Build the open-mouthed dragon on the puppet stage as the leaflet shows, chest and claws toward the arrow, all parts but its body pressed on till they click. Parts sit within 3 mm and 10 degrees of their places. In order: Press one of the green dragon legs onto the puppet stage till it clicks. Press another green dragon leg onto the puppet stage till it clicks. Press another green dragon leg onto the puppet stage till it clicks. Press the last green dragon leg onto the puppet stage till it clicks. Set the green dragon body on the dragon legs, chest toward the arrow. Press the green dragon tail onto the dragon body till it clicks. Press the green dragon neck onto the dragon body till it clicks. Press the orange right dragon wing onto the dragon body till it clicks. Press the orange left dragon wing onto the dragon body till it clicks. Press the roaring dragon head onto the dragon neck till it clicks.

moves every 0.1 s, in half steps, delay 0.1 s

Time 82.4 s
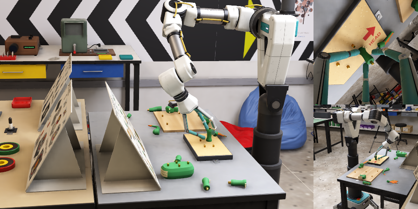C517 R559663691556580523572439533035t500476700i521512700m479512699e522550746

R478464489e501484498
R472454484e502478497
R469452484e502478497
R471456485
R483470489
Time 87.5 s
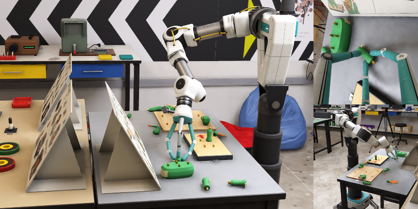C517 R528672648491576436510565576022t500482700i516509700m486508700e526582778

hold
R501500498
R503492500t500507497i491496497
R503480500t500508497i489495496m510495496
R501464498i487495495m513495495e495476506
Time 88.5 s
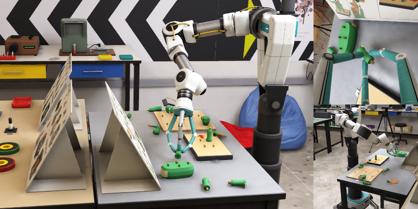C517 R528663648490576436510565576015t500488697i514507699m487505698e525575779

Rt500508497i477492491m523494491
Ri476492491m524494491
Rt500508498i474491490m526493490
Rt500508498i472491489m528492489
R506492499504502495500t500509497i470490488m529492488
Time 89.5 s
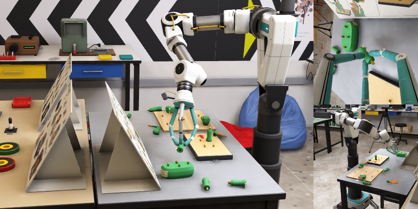C517 R531658650496581442521557579012t500492696i514507698m488506698e523563775

R549458532550530448500t500512495i461486481m539488481e507356418
R550470533553532447500i460485480m540488480
R553480533556534450500t500513495i458484479m542487479
R554488531556534452500i457484478m543487478
R555494530560534455500t500512496i458485478m542488479
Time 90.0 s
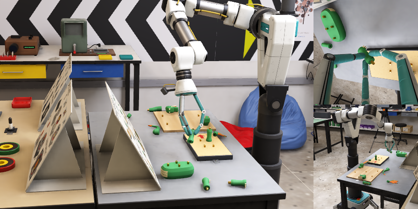C517 R541652659518593469553518583011t500492696i514507698m488506698e523538761

R555500530560534458500t500511496i459486479m541489480e499522432
R554506531561534459500e500530427
R553514530563532463500t500510496e503536424
R550524530564530466500t500510497i458486479m542489479e505546418
R548534529566528470500t500509497e509554416
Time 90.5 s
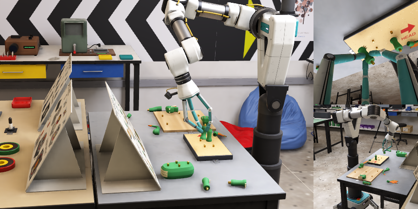C517 R554652668544590503570464562011t500492696i514507698m488506698e523543744

R543536525559526475500i458487479m542490479e510554424
R535530519549520482500t500509497e508556440
R525522514534512488500t500508497e504550465
Rt500508498m542491480
R508504503i458488479
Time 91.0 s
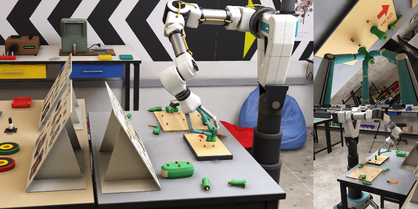C517 R562658674559577524569436533012t500492696i514507698m488506698e525552733

Rt500507498
hold
Rm542492479
Rt500506498
R501500498498500503500i458489479
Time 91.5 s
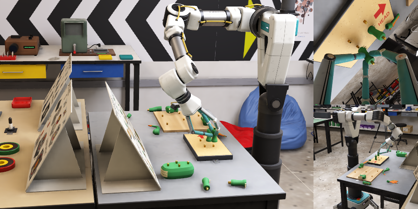C517 R562658675559576526569435532012t500492697i514508698m488506698e525553733

R504504498498500506500i457489479
R504506498497500508500t500505499
R504508498497498508500
R501510498
R501512498
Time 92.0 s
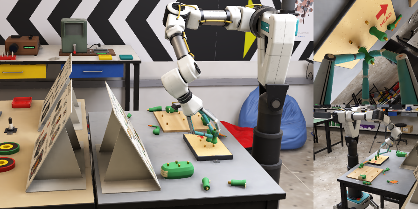C517 R562659675556579525571438534012t500492697i514508698m488506698e525552733

R501516498499500502500
R501516498
R501512498
hold
hold
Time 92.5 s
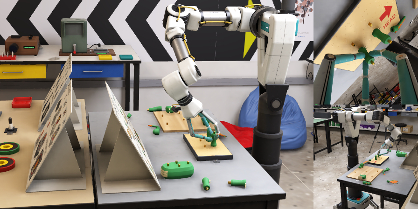C517 R562662674556580524572439534012t500492697i514508698m488506698e525554733

R503500500
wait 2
Rt500505498
Rt500507498i452486474m547488475
R504506498t500508497i450485472m549488473
R504514498i451486474m548489475
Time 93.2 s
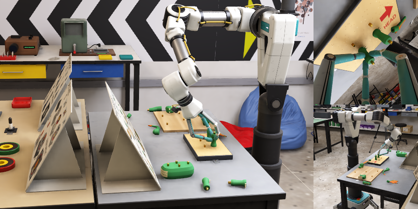C517 R562663675556580524572439534012t500492697i514508698m488506698e525554733

R503522500i452487475m547490476e503512490
R501522498t500506498m547490475e503510490
R503514500e501504496
R506504499t500520490i461475479m539476479
R506494499
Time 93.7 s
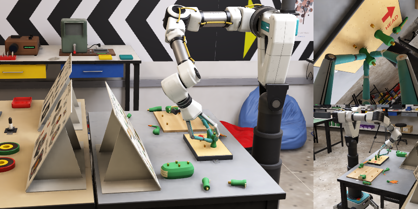C517 R562664674556579524572439534012t500495695i513511698m488509698e525555732

R506488499m539477479
R506488499i460478479m539480479
Rt500521490i460480479
Ri460480478m538490481
hold
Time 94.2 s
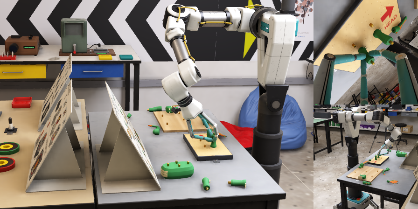C517 R562663674556580524572439534009t500494695i514507698m488500697e525554733

Rm539491481
hold
R504494498t500520491i460479478m540492481
R504498498
R504500498t500510496i478489491m520494492
Rt500499500i499500500m500499500
Ri501500500m499500500
Rt500498500i501500500m498501500
Ri501500499m498502500
Rt500498500i501501499m497502500
Rt500489502i505504500m493507501
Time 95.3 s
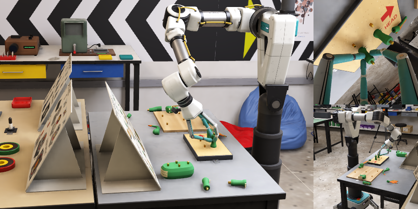C517 R562664674556580524572439534014t500492695i517508699m486501697e525554733

Rt500484504i505504501m494508502
Rm495508502
Rt500495502i501501500m498505501
hold
hold
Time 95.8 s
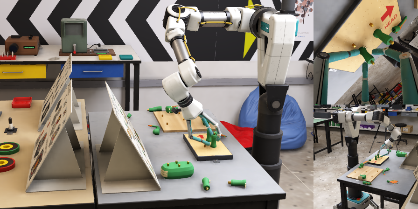C517 R562664674556580524572439534035t500476699i521512699m479511699e525554733

Rm500501500
hold
R497494498
R492484494
R483472492
R474458488e500482497
R471452485e502476494
R471452483
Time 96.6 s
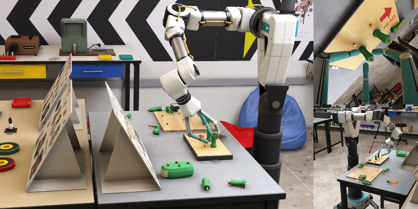C517 R560660674556580524572439534035t500476699i521512699m479512699e525553733

R478464486
hold
R495488496
hold
hold
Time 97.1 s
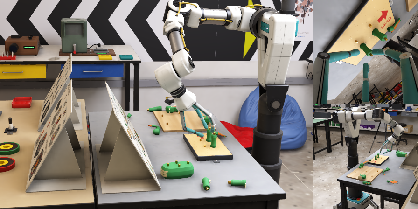C517 R555654671556580524572439534035t500476699i521512699m479512699e525549732

hold
R501484498t500496500i503502500m497502500
R501468498
R503456500
R503456500
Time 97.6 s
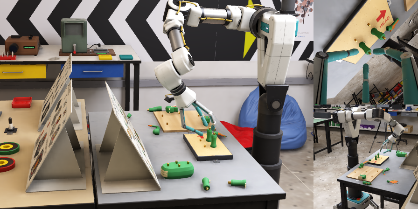C517 R555651671556580524572439534042t500472699i524514699m477514699e525548733

R503468500e501480506
hold
hold
hold
hold
B500500501
